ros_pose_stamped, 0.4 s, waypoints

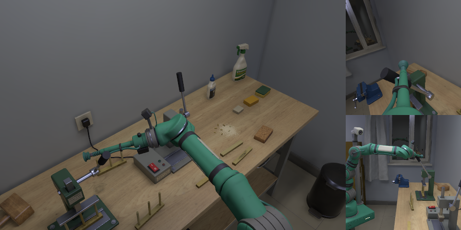R 408 571 419, -23 95 -21, 97 24 0, 40. Camera -177 260 1089, 77 4 -64, 6 -100 0
pose: {position: {x: 0.4082, y: 0.5710, z: 0.4193}, orientation: {x: -0.480, y: -0.613, z: -0.388, w: 0.494}}
gripper: {position: 0.0400}

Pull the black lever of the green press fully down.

pose: {position: {x: 0.4745, y: 0.6267, z: 0.4551}, orientation: {x: -0.468, y: -0.553, z: -0.449, w: 0.523}}
